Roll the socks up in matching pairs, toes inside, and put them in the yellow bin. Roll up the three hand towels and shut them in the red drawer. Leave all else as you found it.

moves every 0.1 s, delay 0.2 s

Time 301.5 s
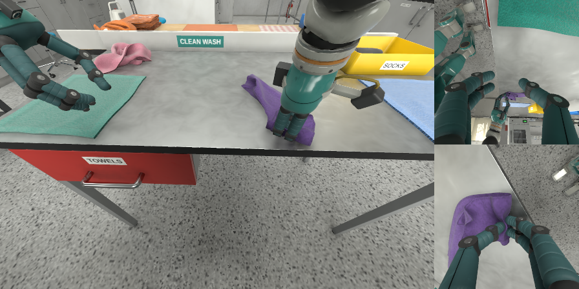C548 R537552307514597521447525419000t500488647i512506648m488505648e584446297 L445534312557582498504500600041t500529646i512472647m488472647e381465248 E490548

hold
hold
R500501499
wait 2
R499501500
hold
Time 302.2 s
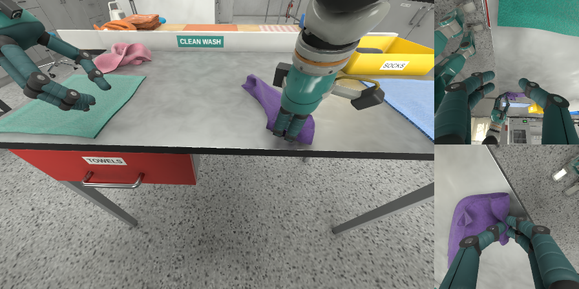C548 R537552306514597521447526419000t500490646i512506647m488505648e584447297 L445534312557582498504500600041t500529646i512472647m488472647e381465248 E490548

R500501499
R501501500
R501501501
R501501502
R502500502
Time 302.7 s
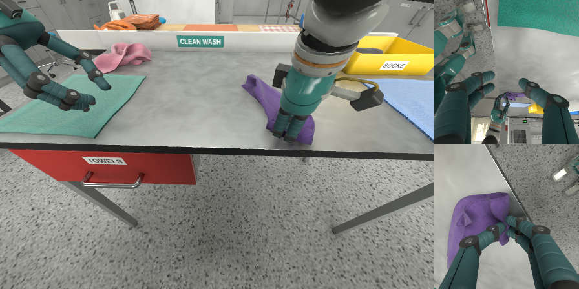C548 R537553306514597521447526419000t500490646i512506647m488505648e584447297 L445534312557582498504500600041t500529646i512472647m488472647e381465248 E490548

R502500502t500513494
hold
hold
hold
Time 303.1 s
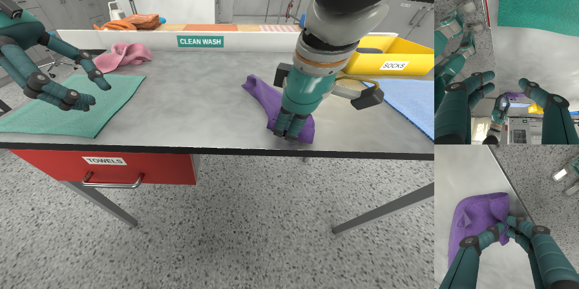C548 R538553307514597521447525419000t500490646i512506647m488505648e585447297 L445534312557582498504500600041t500529646i512472647m488472647e381465248 E490548

hold
R501498500499500501500
R502494500498500502500
R503490500497500502500e508489496
R504488499495500503500e510487494
R505488499494500503500
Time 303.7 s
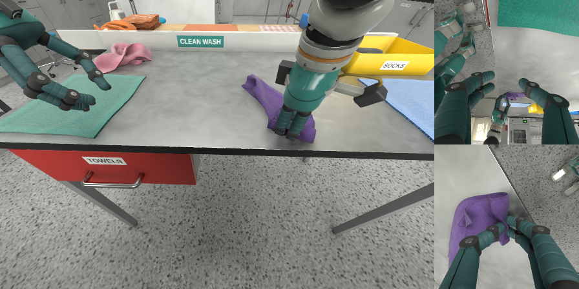C548 R538552307513597520447524419000t500490646i512505647m488505648e587446296 L445534312557582498504500600041t500529646i512472647m488472647e381465248 E490548

R505488499494499503500
R506489498494494503500
R506488499493489504500
R507487499492486503500
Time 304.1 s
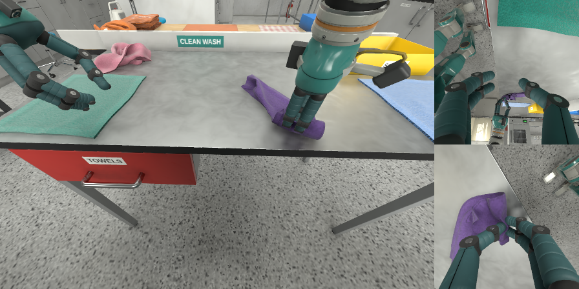C548 R540546307508599512446515417000t500490646i512505647m488505648e592441293 L445534312557582498504500600041t500529646i512472647m488472647e381465248 E490548

R507488498492485503500
R506490499492485503500
R505493500492485503500
R503495500491486502500
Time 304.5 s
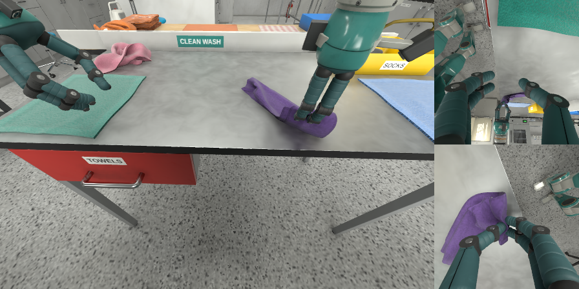C548 R542541306502600503463503407000t500490646i512505647m488505648e599438289 L445534312557582498504500600041t500529646i512472647m488472647e381465248 E490548

R501497502491487501500
R499499501494492500500
R499499500498497500500
R500500500
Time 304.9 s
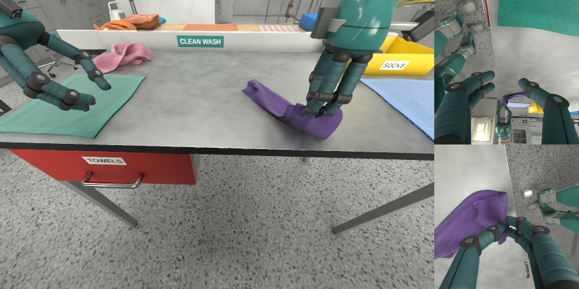C548 R544538306499600490484490402000t500490646i512505647m488504648e601439288 L445534312557582498504500600041t500529646i512472647m488472647e381465248 E490548

hold
hold
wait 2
R501498501498497500500
R502497504496494500500e497499501
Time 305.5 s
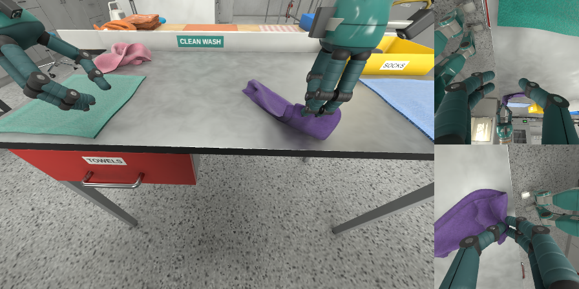C548 R543538306499599488486488402000t500490646i512505647m488504648e601439288 L445534312557582498504500600041t500529646i512472647m488472647e381465248 E490548

R503496507494491500500e496501503
R503495508492488501500e495504504
R504497509490487501500
R503497511490488501500
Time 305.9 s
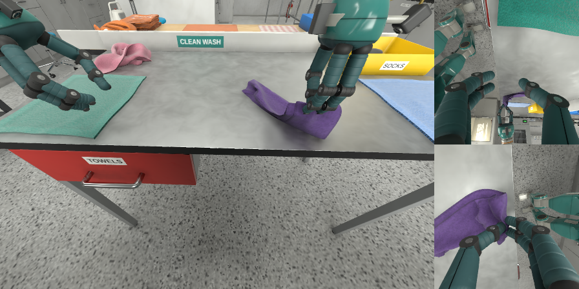C548 R544537308500599483494483402000t500490646i512505647m488504648e600439289 L445534312557582498504500600041t500529646i512472647m488472647e381465248 E490548

R503501510490491499500
R503503511490493498500
R502504513490494498500
R502506512490494499500
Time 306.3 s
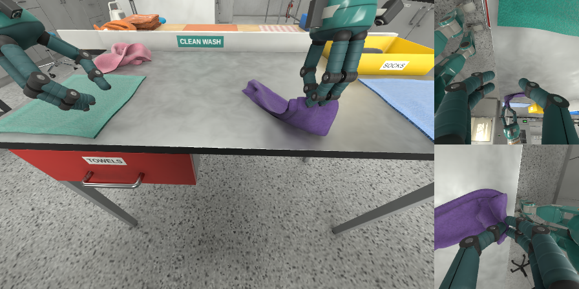C548 R546536311503596471510471405000t500491646i512505647m488504648e596444292 L445534312557582498504500600041t500529646i512472647m488472647e381465248 E490548

R502507512491495499500
R502507511491495498500
R500508511492496498500
R499509510493497498500
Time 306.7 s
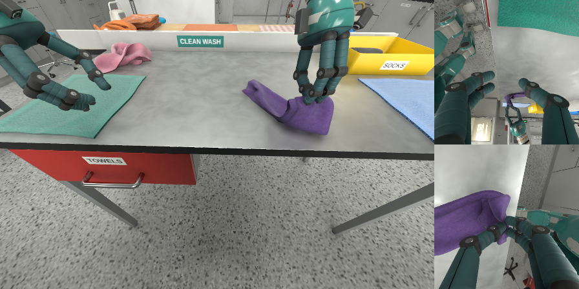C548 R547538316508590457518457412000t500491646i512505647m488504648e588451296 L445534312557582498504500600041t500529646i512472647m488472647e381465248 E490548

R499510509494498498500
R500510508495498499500
R500511508495498499500
R499510507495499499500
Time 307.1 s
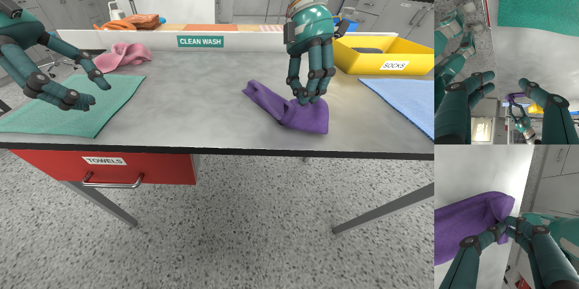C548 R547542321514583447521445419000t500491646i512505647m488504648e579459299 L445534312557582498504500600041t500529646i512472647m488472647e381465248 E490548

R498508505497499499500
R498506504498500499500
hold
hold
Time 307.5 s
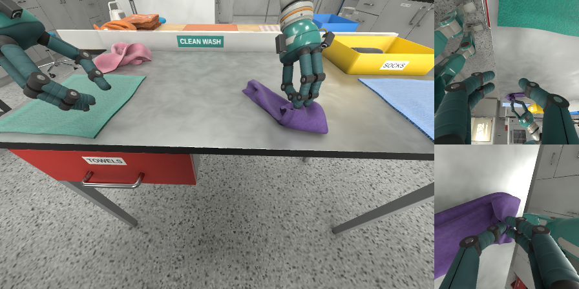C548 R547546324516579441522439424000t500491646i512505647m488504648e571467300 L445534312557582498504500600041t500529646i512472647m488472647e381465248 E490548

hold
hold
hold
hold
hold
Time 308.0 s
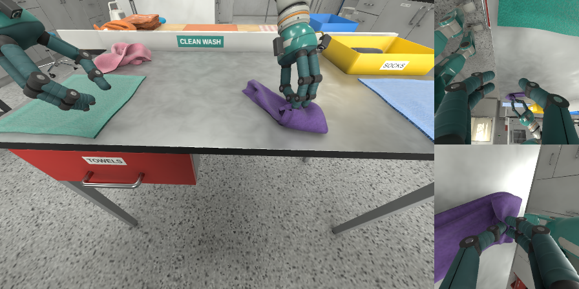C548 R547547325516579441521438424000t500491646i512505647m488504648e569469300 L445534312557582498504500600041t500529646i512472647m488472647e381465248 E490548

R501500501
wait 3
R499501501
R498501503501500500500
R498501505
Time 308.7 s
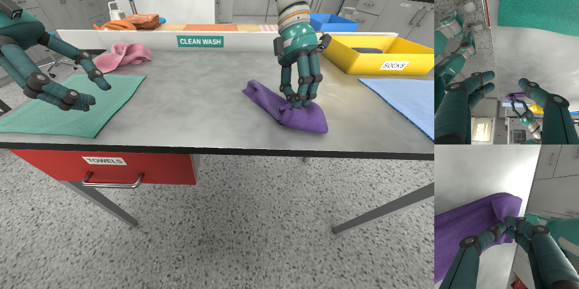C548 R547547325516579441521439424000t500491646i512505647m488504648e569469300 L445534312557582498504500600041t500529646i512472647m488472647e381465248 E490548

R497501506502499501500
R497502506503499501500
R497501506
R498500505502500500500
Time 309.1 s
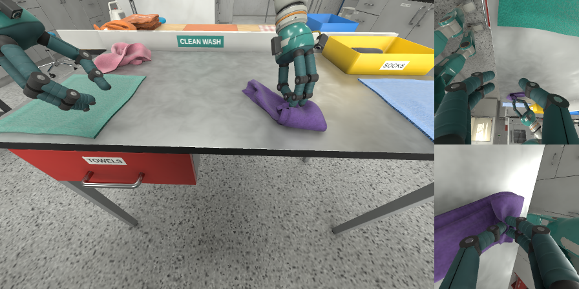C548 R546547327516580443522441423000t500491646i512505647m488504648e567470300 L445534312557582498504500600041t500529646i512472647m488472647e381465248 E490548

R499501503
R499500502
hold
R500500500
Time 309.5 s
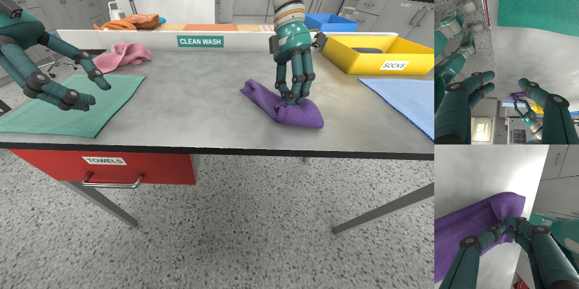C548 R545548329516582445522442421000t500491646i512505647m488504648e566470300 L445534312557582498504500600041t500529646i512472647m488472647e381465248 E490548

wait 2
R500500500501500501500t500506496i500497497m500495496
R500499501t500495499i500508499m500507498e501494501
R499498501t500488500i500514500m500515499
R499498502502500500500t500487500i500515500m500516499
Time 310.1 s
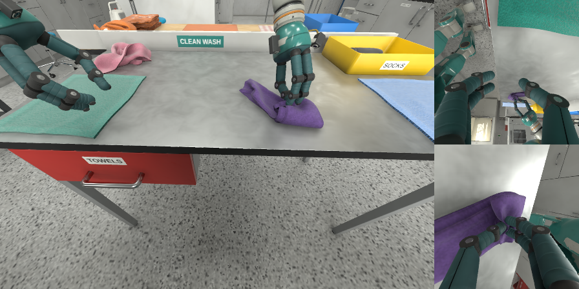C548 R545548329516582445522443421000t500491646i512506647m488505648e566470300 L445534312557582498504500600041t500529646i512472647m488472647e381465248 E490548

R500499503504500501500m500513500
R500499504506500502500t500496500i500505500m500506500
R499499505509500503500
R498498507513500503500 L500500500
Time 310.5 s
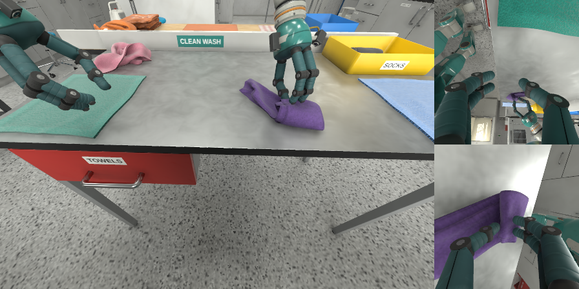C548 R545547330515584448523446419024t500479645i512520646m488519646e567467301 L445534312557582498504500600041t500529646i512472647m488472647e381464248 E490548

R498498507513500503500
R499498506512500504500
R499496505511501504500
R499493504511501503500
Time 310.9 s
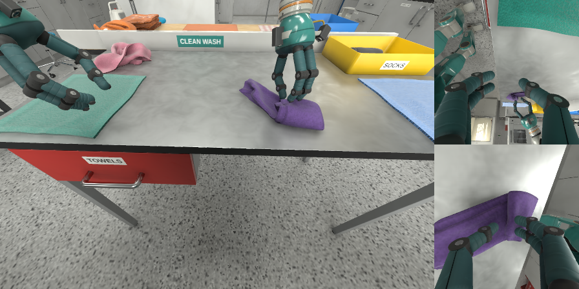C548 R544546333511592462525461412027t500478645i512521646m488521646e575460300 L445533312557582498504500600041t500529646i512472647m488472647e381464248 E490548

R499491503510500503500e514481495
R499490503510500503500
R499491502508500502500
R500494501505500501500
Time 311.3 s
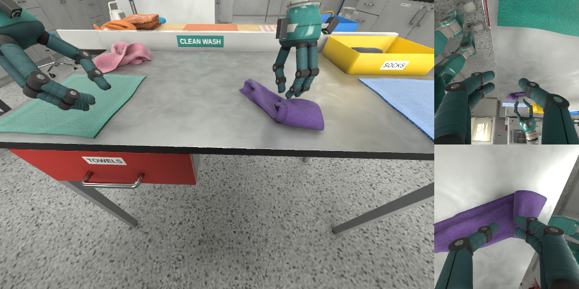C548 R543544335506597478526477406027t500478645i512521646m488521646e583453298 L445534312557582498504500600041t500529646i512472647m488472647e381465248 E490548

R500496501503500501500
hold
hold
hold
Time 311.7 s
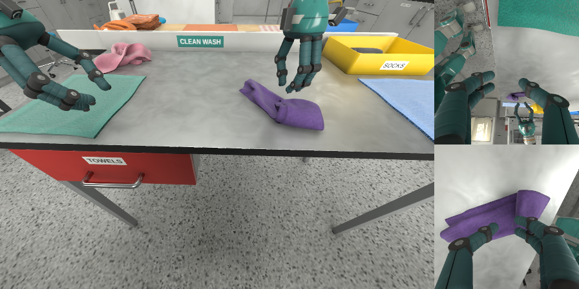C548 R543541336504599487527486405027t500478645i512521646m488521646e587448296 L445534312557582498504500600041t500529646i512472647m488472647e381465248 E490548

R503500496501503500500t500492500i500508500m500508500
R505499492502506500500
R507499489503510500500
R508499486504513500500m500503500
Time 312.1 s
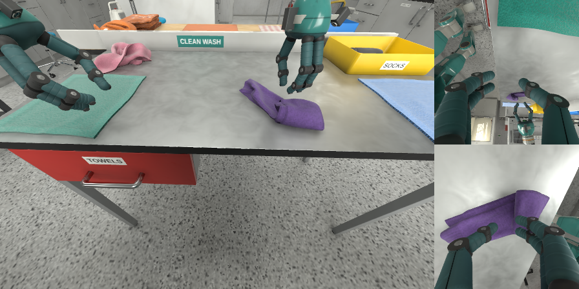C548 R543541335503599487525487404029t500476645i512522646m488522646e588448296 L445534312557582498504500600041t500529646i512472647m488472647e381465248 E490548

R507499484504514500500
R507499484504514500500e513487492
R506500486504514500500e510488492
R504500487505514500500e509490493
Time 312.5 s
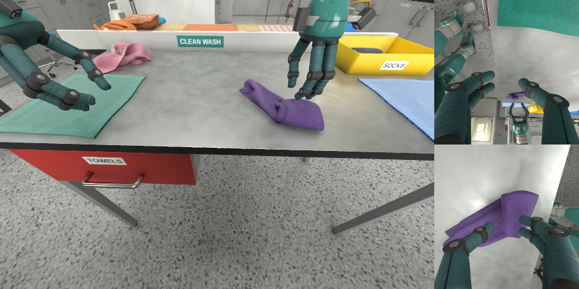C548 R546541329501600492508492401042t500470645i512529646m488529646e594444293 L445534312557582498504500600041t500529646i512472647m488472647e381465248 E490548

R502499488506512500500
R502502487508510499500
R500502488512506498500
R498504487515502497500
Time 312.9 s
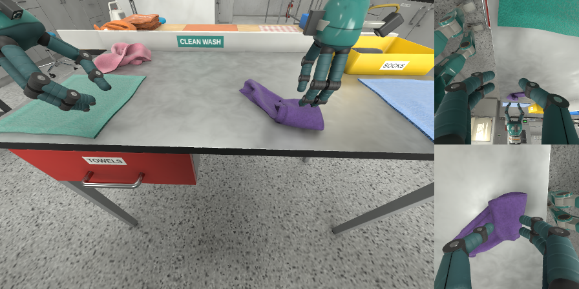C548 R548541323500600501485501401042t500470645i512529646m488529646e598439290 L445534312557582498504500600041t500529646i512472647m488472647e381465248 E490548

R497506488516500497500
R497508490516500498500
R498509493515500498500
R498510496513500498500
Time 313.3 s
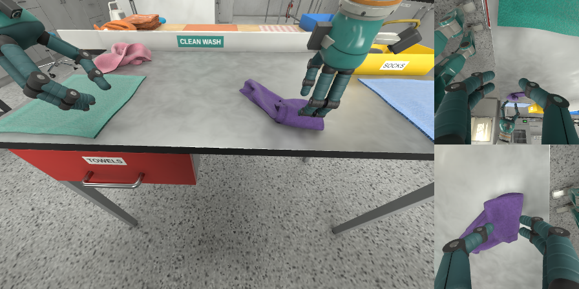C548 R548543317504597523483523404042t500470645i512529646m488529646e598436289 L445534312557582498504500600041t500529646i512472647m488472647e381465248 E490548

R498512498
R499514500502500500500
R501512503501500500500
R501510502
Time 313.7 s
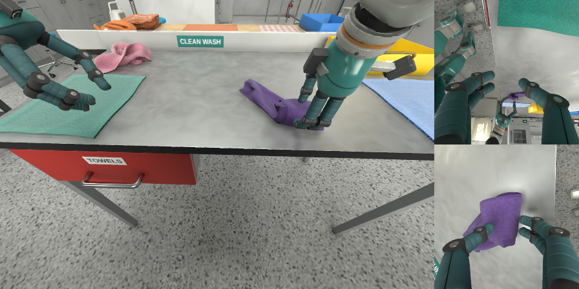C548 R547547316507593536483537408042t500470645i512529646m488529646e597441291 L445534312557582498504500600041t500529646i512472647m488472647e381465248 E490548

hold
hold
hold
R500501500t500505500i500496500m500495500
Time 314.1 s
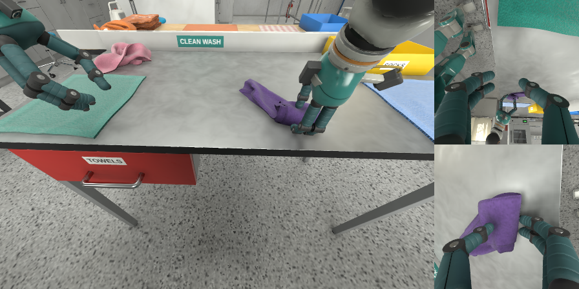C548 R547551317507593537483538409042t500470645i512529646m488529646e596444292 L445534312557582498504500600041t500529646i512472647m488472647e381465248 E490548

hold
R500501500i500496500
R500501500t500505500i500496500m500495500e497498501
Rt500505500i500496500m500495500
R500501500i500496500m500495500
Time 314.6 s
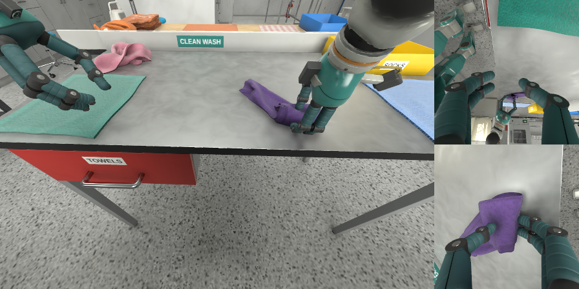C548 R547551317507593537483538409034t500474645i512526646m488525646e596445292 L445534312557582498504500600041t500529646i512472647m488472647e381465248 E490548

R500502499t500505500i500496500m500495500
R500502499t500505500i500496500m500495500
Rt500505500i500496500m500495500
R500501499t500505500i500496500m500495500
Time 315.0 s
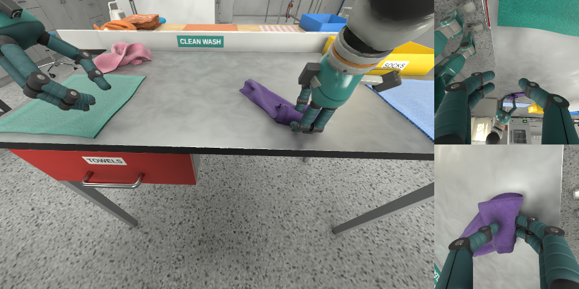C548 R547552317507593537483538409026t500478645i512522646m488520647e595444292 L445534312557582498504500600041t500529646i512472647m488472647e381465248 E490548

R500502499t500506500i500496500m500495500
Rt500506500i500496501m500495500
R500501501t500507499i500495500m500494500
R500501502t500502499i500495500m500494500
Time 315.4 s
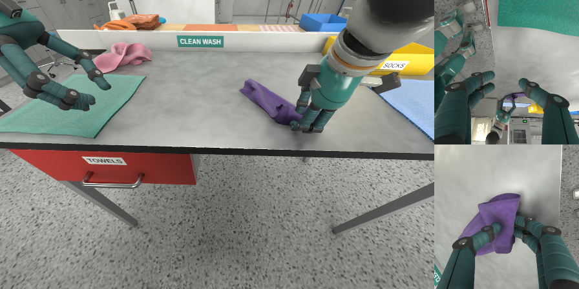C548 R547552316507593537483538409017t500482646i512518646m488515647e595445292 L445534312557582498504500600041t500529646i512472647m488472647e381465248 E490548

R500501502i500494499m500493499
R501501502i500494500m500493499
R501501503i500494500m500493499
R501501503i500494499m500493499
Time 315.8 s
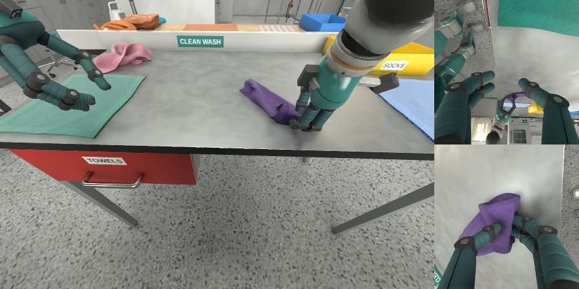C548 R547552317507593537483538409013t500483646i512515647m488512648e595445293 L445534312557582498504500600041t500529646i512472647m488472647e381465248 E490548

Ri500493499m500493499
Rt500503499i500493499m500493499
Rm500493499
Ri500493499
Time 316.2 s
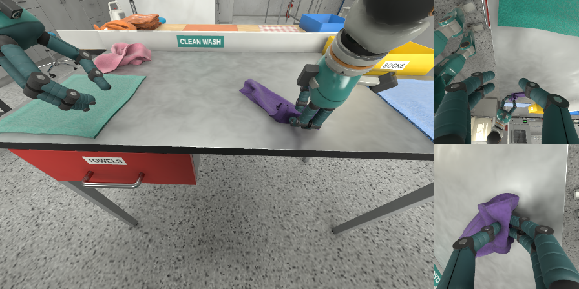C548 R547553317507593537484538409010t500481647i512510647m488507648e595445293 L445534312557582498504500600041t500529646i512472647m488472647e381465248 E490548

Rt500504499i500493499
Rt500505498i500497499m500495498
Rt500510496i500494497m500492496
Rt500515495i500492496m500489495
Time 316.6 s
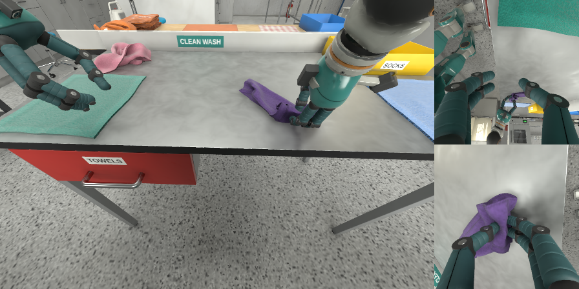C548 R547553317507593537484538409009t500479647i512506648m488505648e595445293 L445534312557582498504500600041t500529646i512472647m488472647e381465248 E490548

Rt500516494i500490495m500488494
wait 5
R501498499497500500500
R501496497495500501500
R503494495492500501500
R504492494490500502500
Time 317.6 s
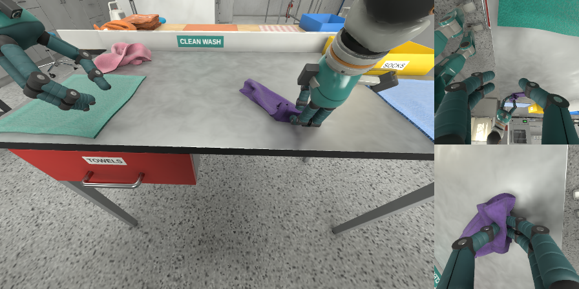C548 R548552317507593537484537409006t500480646i512505647m488504648e595444292 L445534312557582498504500600041t500529646i512472647m488472647e381465248 E490548

R503490494490500502500e510491493
R503491492489500502500e513497492
R504491491490498502500e512497492
R504491492491496501500
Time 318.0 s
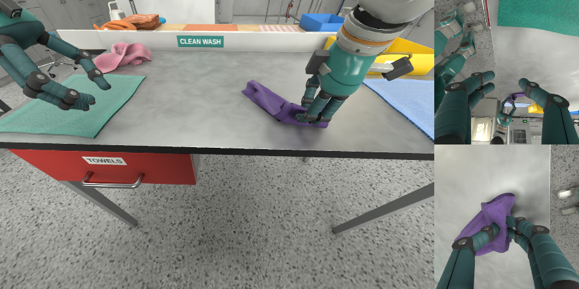C548 R549549315504597524483524404006t500481646i512505647m488503647e598440290 L445534312557582498504500600041t500529646i512472647m488472647e381464248 E490548

R504492490491494500500
R505491489492492500500
R505491488493491500500
R505492488493491500500
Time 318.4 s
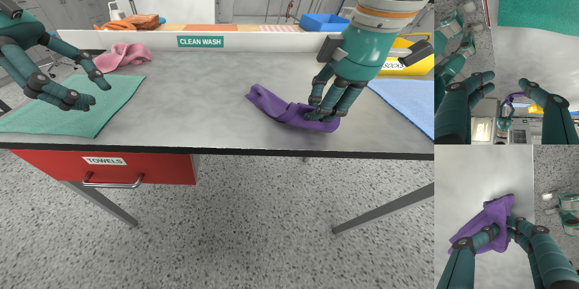C548 R550545310502600510488510401005t500481646i512505647m488504648e602438287 L445534312557582498504500600041t500529646i512472647m488472647e381465248 E490548

R504493490493491500500
R503495493493491500500
R502496497492491500500
R500497501490490499500
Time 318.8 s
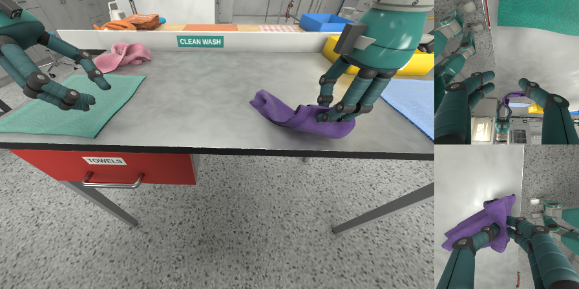C548 R552541305501600500501500400005t500482646i512505647m488504648e605436284 L445534312557582498504500600041t500529646i512472647m488472647e381465248 E490548

R498497504489489498500
R497498507489489498500
R496498509488488498500
R496499510488489497500
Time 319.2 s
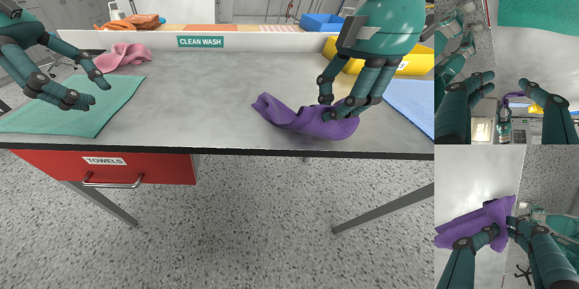C548 R553540305502599488514488402005t500482646i512505647m488504648e603437286 L445534312557582498504500600041t500529646i512472647m488472647e381465248 E490548

R496500511491492498500
R496501510493495498500e483507510
R496503510494497498500e483507509
R495505511495499498500e484509509
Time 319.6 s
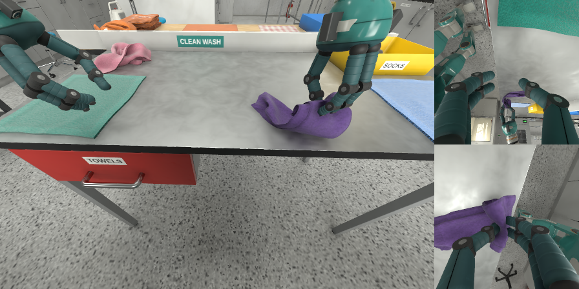C548 R551539309509595472530470409005t500482646i512505647m488504648e596441291 L445534312557582498504500600041t500529646i512472647m488472647e381465248 E490548

R495506512496500499500e485511508
R496507512496500499500
R496506512495500498500
R496508510493500497500
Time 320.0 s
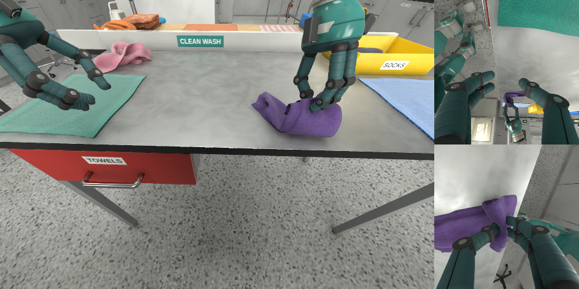C548 R549541314513593464531462413005t500482646i512505647m488504648e589445295 L445534312557582498504500600041t500529646i512472647m488472647e381464248 E490548

R496508510493500497500
R496507511493500498500
R496507511493500498500
R496508510494500498500
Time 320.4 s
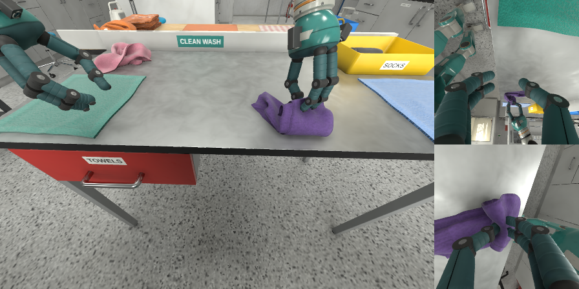C548 R548544318516589457530454416005t500482646i512505647m488504648e581452298 L445534312557582498504500600041t500529646i512472647m488472647e381465248 E490548

R496506507496500498500
R497504505498500499500
R499502503499500500500
hold
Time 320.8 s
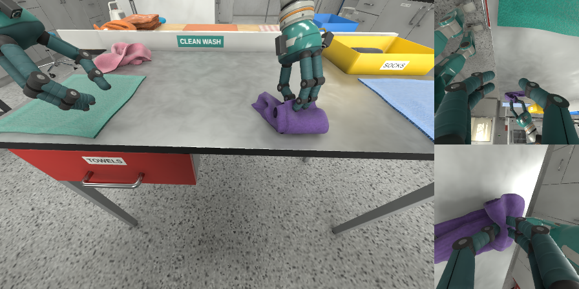C548 R546547323518584449528445421005t500482646i512505647m488504648e572461300 L445534312557582498504500600041t500529646i512472647m488472647e381464248 E490548

R500500500
hold
hold
hold
hold
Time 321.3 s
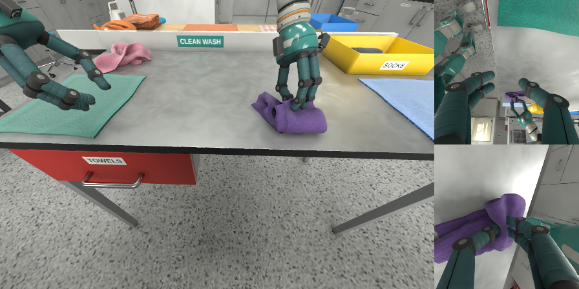C548 R546547324518583447528444422005t500482646i512505647m488504648e571462300 L445534312557582498504500600041t500529646i512472647m488472647e381464248 E490548

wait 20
R500500499499500499500
R501500497
R502501495498500500500
R502501495498500500500
R502501494498500499500
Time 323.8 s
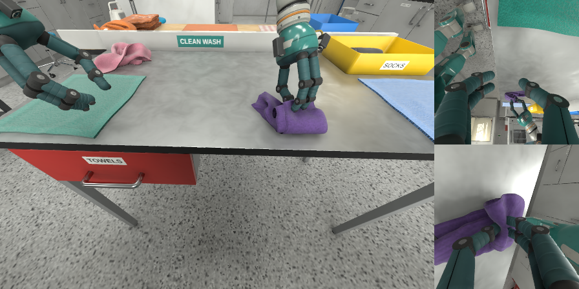C548 R546547323519582447528443422005t500482645i512505647m488504648e571462300 L445534312557582498504500600041t500529646i512472647m488472647e381465248 E490548

R502500494498500499500
R503500494498500499500
R502500494498500499500e499498500
R502501495498500499500
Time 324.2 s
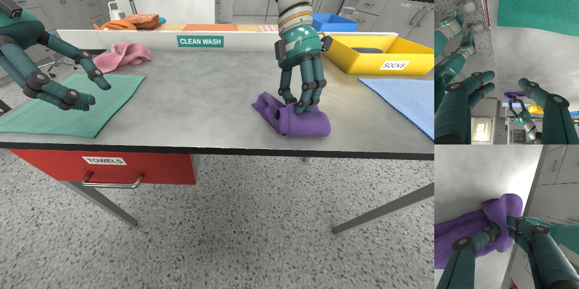C548 R547547320520581444527441424005t500482645i512505647m488504648e572463300 L445534312557582498504500600041t500529646i512472647m488472647e381465248 E490548

R501500496
R501501497499500500500
R500500500
hold
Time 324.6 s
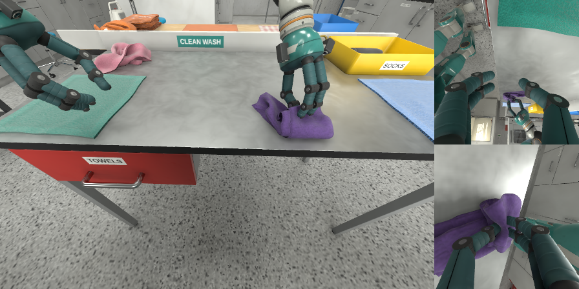C548 R548548318521579442526439425005t500482645i512505647m488504648e572462300 L445534312557582498504500600041t500529646i512472647m488472647e381465248 E490548

hold
hold
R500496500502500500500
R500492499504500501500
R501488499506500503500
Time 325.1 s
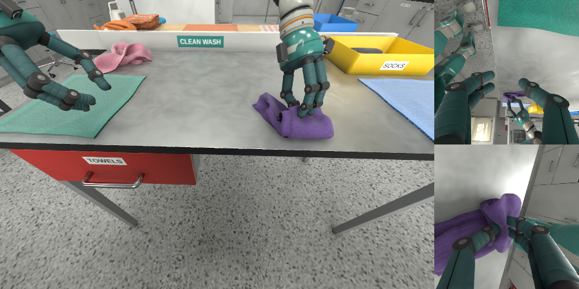C548 R548547318520579442527439426005t500482645i512505647m488504648e572462300 L445534312557582498504500600041t500529646i512472647m488472647e381465248 E490548

R501488498508500503500
R501491497509500503500
R501495496509500503500
R503500494508500503500e515484495
